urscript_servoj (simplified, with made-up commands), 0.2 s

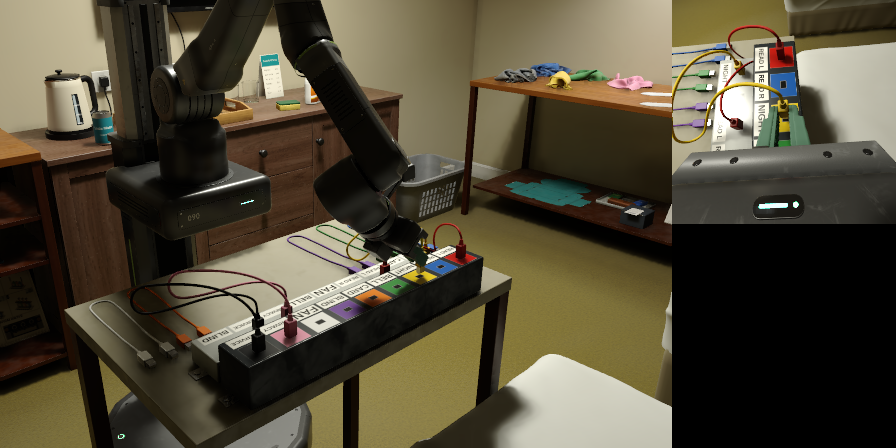R joints 2 60 70 53 64 57, 614 102 112, 0 72 -69, 100 1 0, 12. Torso joints 543. Base. Camera 1253 -632 566, -70 61 -38, 66 75 0
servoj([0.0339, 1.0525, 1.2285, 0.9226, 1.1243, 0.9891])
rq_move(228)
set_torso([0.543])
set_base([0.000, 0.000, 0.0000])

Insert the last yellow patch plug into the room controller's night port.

servoj([0.0343, 1.0783, 1.2198, 0.9289, 1.1144, 0.9742])
rq_move(255)
